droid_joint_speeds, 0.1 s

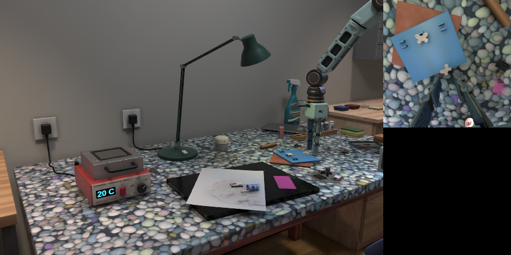R joints 4 26 14 121 -10 35 -50, 430 55 794, -2 1 -100, 92 -40 -2, 32. Torso joints 262. Base. Camera -431 1159 1176, 83 -51 -22, -52 -85 0

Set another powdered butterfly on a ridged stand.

[0.00, 0.00, 0.00, 0.00, 0.00, 0.00, 0.00, 0.77, 0.000, 0.000, 0.000, 0.00]
